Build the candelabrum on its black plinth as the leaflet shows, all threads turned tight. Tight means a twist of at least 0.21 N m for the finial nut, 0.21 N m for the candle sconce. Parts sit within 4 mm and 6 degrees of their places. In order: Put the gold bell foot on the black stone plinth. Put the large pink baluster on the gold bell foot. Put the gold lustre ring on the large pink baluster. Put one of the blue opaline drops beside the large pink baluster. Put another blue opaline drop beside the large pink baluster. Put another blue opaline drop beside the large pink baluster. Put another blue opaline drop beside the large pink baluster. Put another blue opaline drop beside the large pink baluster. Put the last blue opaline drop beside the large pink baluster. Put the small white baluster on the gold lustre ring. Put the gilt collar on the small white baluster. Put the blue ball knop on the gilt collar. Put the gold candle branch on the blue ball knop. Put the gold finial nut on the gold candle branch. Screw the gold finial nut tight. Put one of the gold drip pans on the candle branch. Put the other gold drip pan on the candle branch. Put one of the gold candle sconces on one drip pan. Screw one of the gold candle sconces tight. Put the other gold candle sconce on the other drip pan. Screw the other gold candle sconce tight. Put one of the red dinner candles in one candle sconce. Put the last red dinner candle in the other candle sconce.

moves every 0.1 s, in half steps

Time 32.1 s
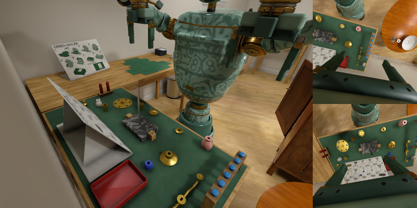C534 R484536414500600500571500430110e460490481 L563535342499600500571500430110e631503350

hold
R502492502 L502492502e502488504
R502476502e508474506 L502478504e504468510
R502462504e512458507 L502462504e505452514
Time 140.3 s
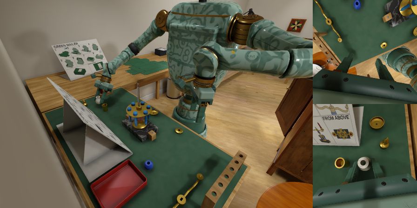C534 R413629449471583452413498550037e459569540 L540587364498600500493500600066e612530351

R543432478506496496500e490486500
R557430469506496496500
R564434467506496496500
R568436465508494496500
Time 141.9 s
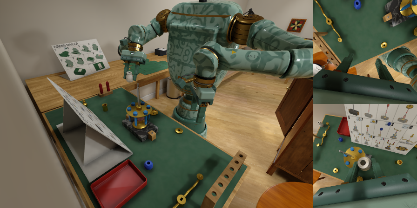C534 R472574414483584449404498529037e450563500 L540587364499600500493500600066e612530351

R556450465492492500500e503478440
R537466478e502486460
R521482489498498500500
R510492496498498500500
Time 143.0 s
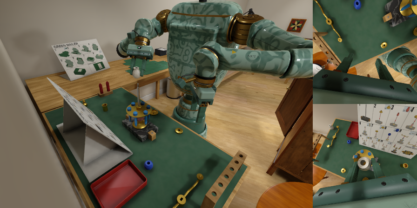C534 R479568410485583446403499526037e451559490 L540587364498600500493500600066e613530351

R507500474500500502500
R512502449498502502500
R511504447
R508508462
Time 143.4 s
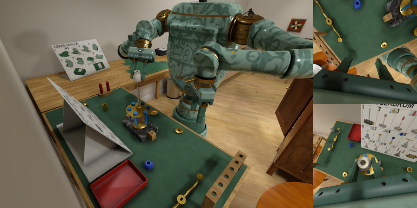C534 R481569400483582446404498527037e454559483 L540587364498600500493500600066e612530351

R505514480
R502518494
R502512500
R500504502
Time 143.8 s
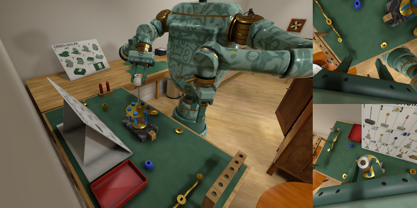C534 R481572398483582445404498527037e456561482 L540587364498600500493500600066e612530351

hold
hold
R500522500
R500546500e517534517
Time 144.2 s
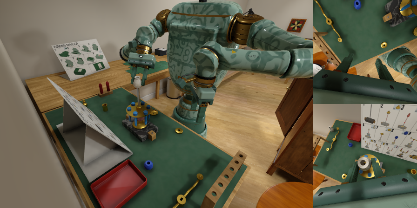C534 R481576398483582445404498527037e457563483 L540587364498600500493500600066e613530351

R500564502
R500574502
R500578500498500502500
R498574500
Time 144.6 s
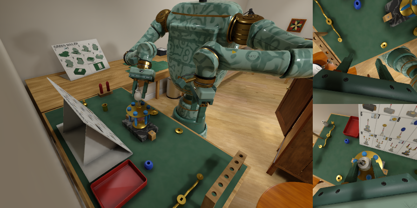C534 R481590398483582445404498526037e461571489 L540587364498600500493500600066e613530351

R500558502
R500540502
R500522502
R500510500500500500521
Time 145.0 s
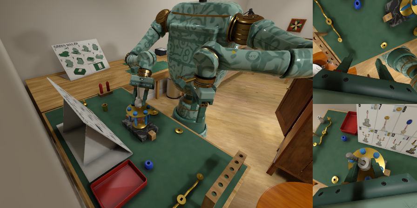C534 R481600398483582445404498526037e463574492 L540587364498600500493500600066e613530351

hold
R500502500
hold
hold
R500498502
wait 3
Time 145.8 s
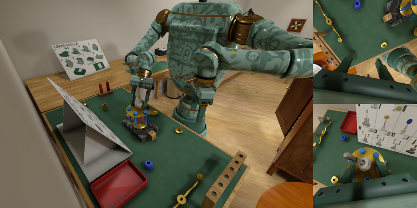C534 R481600399483582445404498526058e463574492 L540587364498600500493500600066e613530351

R505476514
R507454530500502500496e494496504
R502458538506504498500e492494506
R492474542512506497500
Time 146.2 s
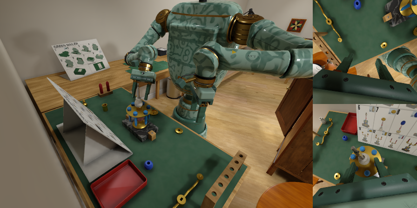C534 R482594404483583446404498528054e461574494 L540587364498600500493500600066e613530351

R478492551518510495500
R465508560524516491500
R453514566527520489500
R443516567529520489500
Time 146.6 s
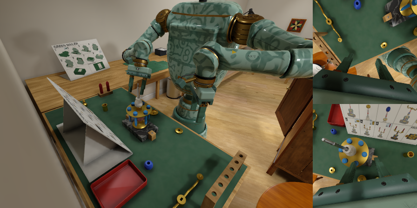C534 R475594416483591462407498538054e456570498 L540587364498600500493500600066e613530351

R429516566527520487500
R417514564525522487500e470470542
R413512560523522487500e476472539
R411512558523522487500e478472537 L500502504500502500500
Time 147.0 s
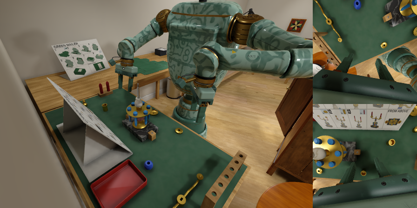C534 R457597430488598483415499552054e450563508 L540587364498600500493500600066e613530351

R411512556519520489500 L499522520500506506500
R409514554515518489500 L496546538499512514500
R409514554512516491500 L495564556499520522500
R409514554508512494500 L495576568501524526500
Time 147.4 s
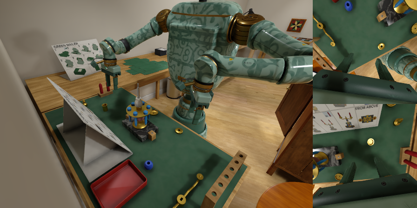C534 R437600443495600496423498564054e446558515 L539597371489599500502500600066e615536353

R410516552506510496500 L495580572503524528500
R410518552504510498500 L495580572503524528500e525542519
R408518552502508500500 L495574568503522526500
R410518548500506502500 L495564562505520524500
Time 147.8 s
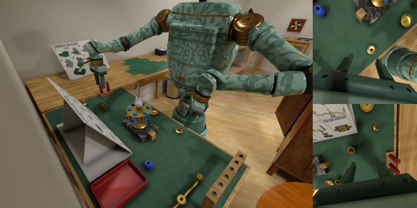C534 R417604454498600500427499569054e445556521 L538614387471595506520500598066e619546357

R422516542500506502500 L498544542505514516500
R440512533 L501522520502508510500
R465506520502502502500 L500510510
R486502509
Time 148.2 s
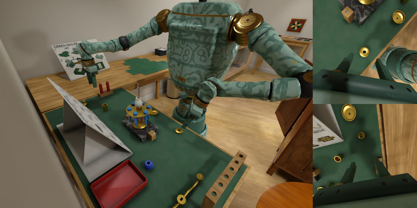C534 R403607462498600501430499571054e445556521 L537621393464593510527500596066e621550359

hold
hold
R500498500
hold
L500504500
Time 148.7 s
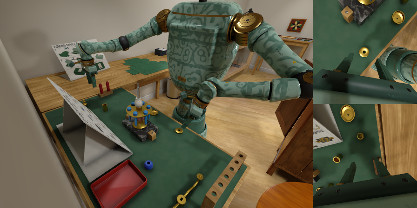C534 R403607462498600501430498571054e445556521 L537621393463593510527500596066e621550359

L494522502
L486542505
L482554505498500502500
L482554505
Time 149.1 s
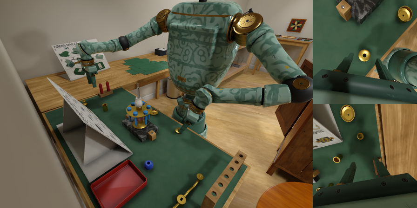C534 R403607462498600501430498571054e445556521 L534631394463592510527501596066e618555360

L488538503
L494520502
L496510500
L498506500500500500460
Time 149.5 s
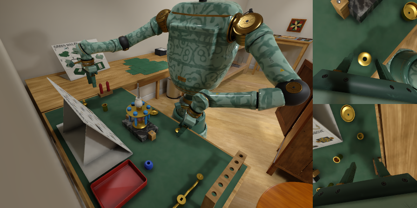C534 R403607462498600501430498571054e445556521 L533636394463592509527501596066e615559362

L500504502500500500460
L500502502500500500460
L500500500500500500461
hold
R500500500
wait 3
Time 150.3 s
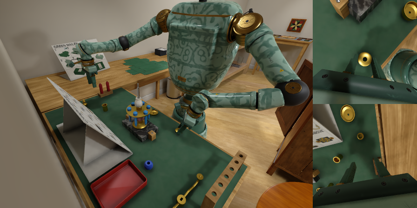C534 R403607462498600501430498571054e445556521 L532636394463592510527501596039e615559362

L498472502
L494442502502498500500
L478422507502496500500
L461410514500492500500
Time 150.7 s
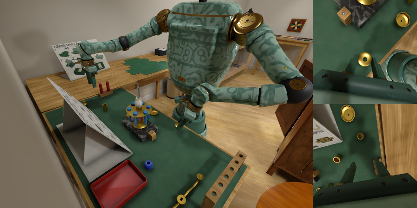C534 R403607462498600501430498571054e445556521 L530625395462592510525500597039e614555359

L451408520500490500500
L445408521500490500500
L447410519500488500500
L447410519500488500500
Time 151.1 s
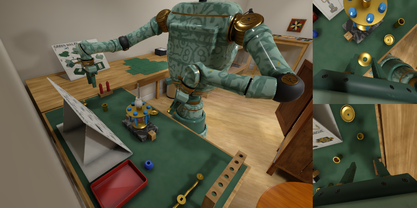C534 R403607462498600501430498571054e445556521 L519605399462592506517500599039e601552356

L447408521500490500500
L447410521500490500500
L447410519500488500500
L449412519500488500500
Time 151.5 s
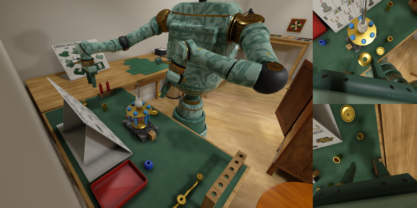C534 R403607462498600501430498571054e445556521 L507585403462592503508500600039e583542354

L451416518500490500500
L457426516500492500500
L473450511500494500500
L486474507
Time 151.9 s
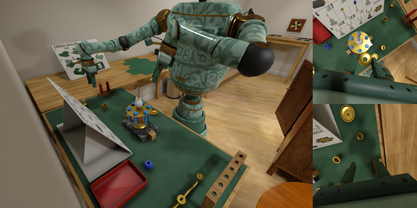C534 R403607462498600501430498571054e445556521 L498569407462593501502500600039e570530355

L494488502500498502500
hold
hold
hold
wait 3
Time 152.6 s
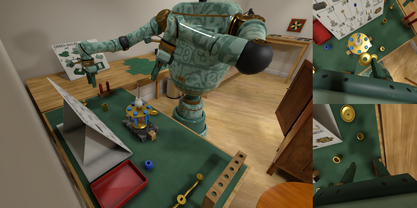C534 R403607462498600501430498571054e445556521 L497568407461592501501500600039e569529355

L479498489
L457498476
L442500469
L438500467
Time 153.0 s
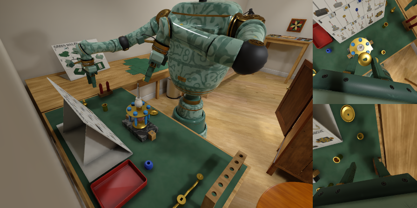C534 R403607462498600501430498571054e445556521 L489568402462592501501500600039e566530357

L453502476
L471506485
L488512493
L498516498
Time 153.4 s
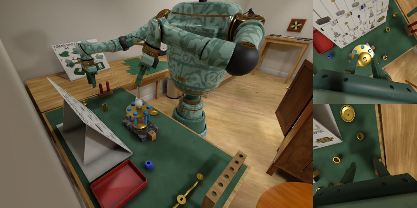C534 R403607462498600501430498571054e445556521 L482570398462592501501500600039e562532359

L502512502
hold
hold
hold
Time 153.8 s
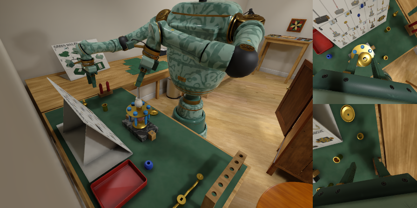C534 R403607462498600501430498571054e445556521 L482572399461592501501500600039e563533359

L500518500e502520504
Re504508498 L500540500e504536506
L502554500
L502560502
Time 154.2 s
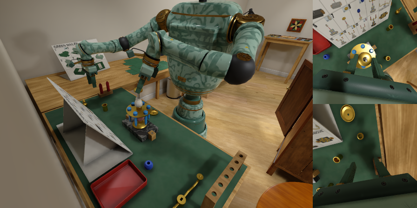C534 R403607462498600501430498571054e445557520 L482581398462592501501500600039e564539360

L502550502
L502534500
L502520500
L500510502500502500521
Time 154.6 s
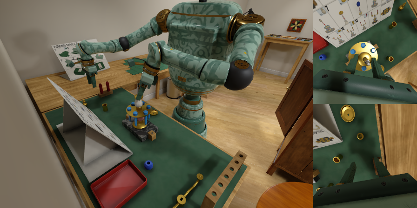C534 R403607462498600501430498571054e445557520 L482588399461592501501500600039e565545361

L500502500
hold
hold
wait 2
L510474502
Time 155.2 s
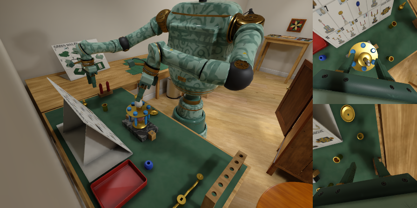C534 R403607462498600501430498571054e445557520 L482589398461592501502500600060e565545361

L520452499500498500504
L528456493500496498500
L535474482500492494500
L546504464502482492500
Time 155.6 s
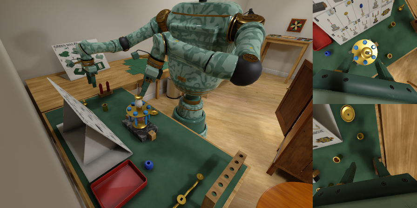C534 R403607462498600501430498571054e445557520 L487580397463593499498500600064e568539358

L553532445502476490500
L549550432502472490500
L536558424502470494500
L524564421500468496500
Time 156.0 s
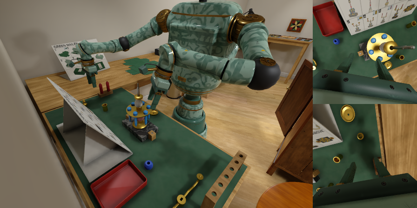C534 R403607462498600501430498571054e445557520 L497590382469595494478499597064e580542354

L518564419500468498500
L512564417500468500500
L506564418498468502500
L502562418496466504500
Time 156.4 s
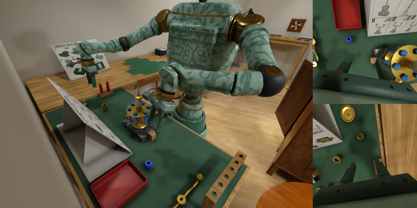C534 R403607462498600501430498571054e445557520 L500605364472595487454499589064e586548355

L498560418496466506500
L496556422496468506500
L497548434496472504500
L496532456496480502500
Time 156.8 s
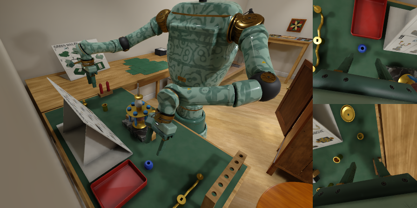C534 R403607462498600501430498571054e445557520 L500618346474594478434499575064e586553357

L497516478498490502500
L498504492498496502500
L498500498
hold
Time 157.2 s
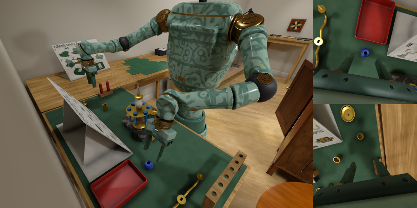C534 R403607462498600501430498571054e445557520 L499620343474594476430499572064e585554358

hold
hold
hold
L496520500
L492542496
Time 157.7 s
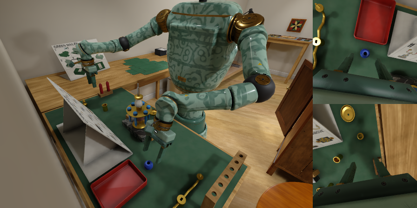C534 R403607462498600501430498571054e445557520 L498624343474594476431499572064e584555359

L490554492
L488554493500498500500
L492538494
L498522498
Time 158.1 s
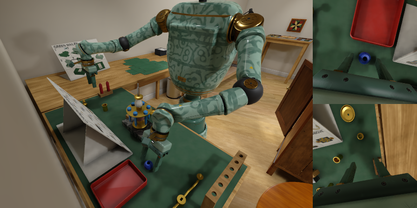C534 R403607462498600501430498571054e445557520 L496634341475594476430499571064e579559362

L500510498
L500506498498500502460
L500502498498500500460
L500502500500500500460
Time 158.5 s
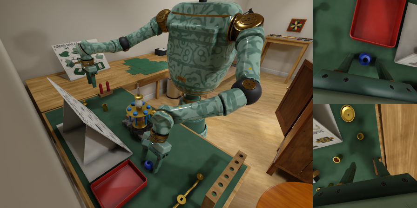C534 R403607462498600501430498571054e445557520 L496635341475594476430500571064e578560363

hold
hold
L500498500500500500460
L500498500500500500490
L500498500500500500490
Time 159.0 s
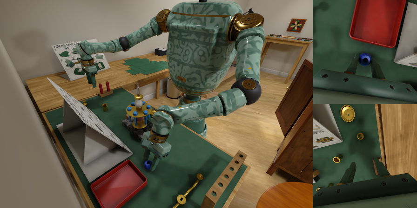C534 R403607462498600501430498571054e445557520 L496635341474594476430499571035e578560363

L502498500500500500490
hold
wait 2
L500472502500502500500
L500444508500504500500
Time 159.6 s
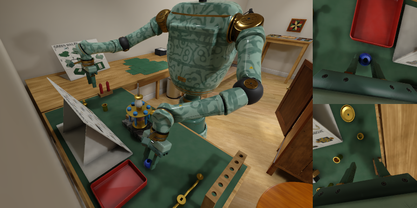C534 R403607462498600501430498571054e445557520 L496631341474593476431499572035e579559362

L499434520500512500500
L496434534500522500500
L494432546500528500500
L495432552500532498500
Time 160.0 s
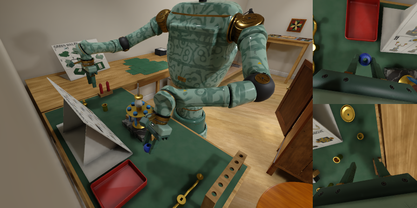C534 R403607462498600501430498571054e445557520 L495616350470593480444500583035e583554358

L493430556500536498500
L495430556500536500500
L495430556502536500500
L495430556502536498500
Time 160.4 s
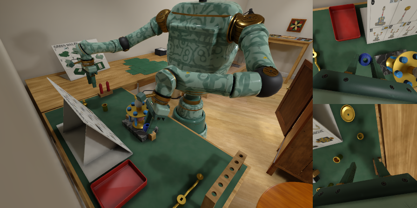C534 R403607462498600501430498571054e445557520 L494601362466593489468500595035e584548355

L495430556500536498500
L495430558500536500500
L495428558502534500500
L495430556502534500500
